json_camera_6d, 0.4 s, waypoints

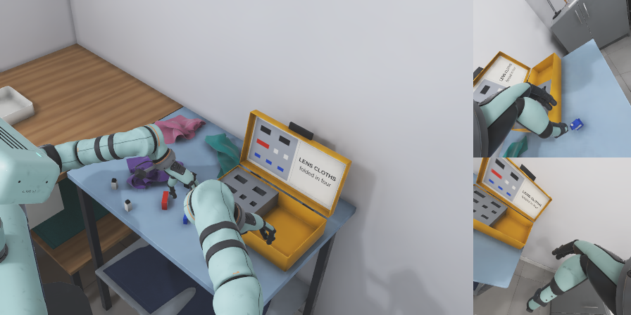R 21 186 1053, -6 76 65, 90 -25 37, 81, tips 13 -10 103, 18 89 104, 3 90 105. L -150 110 1388, -6 76 65, -99 -14 7, 37, tips 13 -15 105, 18 -64 105, 4 -64 105. Base. Camera 1910, 6 -76 -65
{"right": {"position": [0.021, 0.186, 1.053], "rotation": [-0.437, -0.605, 0.666, 0.898, -0.246, 0.366], "gripper": 0.081, "thumb": [0.013, -0.010, 0.103], "index": [0.018, 0.089, 0.104], "middle": [0.003, 0.090, 0.105]}, "left": {"position": [-0.150, 0.110, 1.388], "rotation": [-0.144, 0.636, -0.758, -0.988, -0.136, 0.074], "gripper": 0.037, "thumb": [0.013, -0.015, 0.105], "index": [0.018, -0.064, 0.105], "middle": [0.004, -0.064, 0.105]}, "base": [0.000, 0.000, 0.000]}

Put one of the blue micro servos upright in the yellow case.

{"right": {"position": [0.021, 0.186, 1.054], "rotation": [-0.437, -0.605, 0.665, 0.898, -0.247, 0.365], "gripper": 0.081, "thumb": [0.013, -0.010, 0.103], "index": [0.018, 0.089, 0.104], "middle": [0.003, 0.090, 0.105]}, "left": {"position": [-0.146, 0.133, 1.417], "rotation": [-0.181, 0.635, -0.751, -0.982, -0.161, 0.101], "gripper": 0.037, "thumb": [0.012, -0.015, 0.105], "index": [0.018, -0.064, 0.105], "middle": [0.004, -0.064, 0.105]}, "base": [0.000, 0.000, 0.000]}
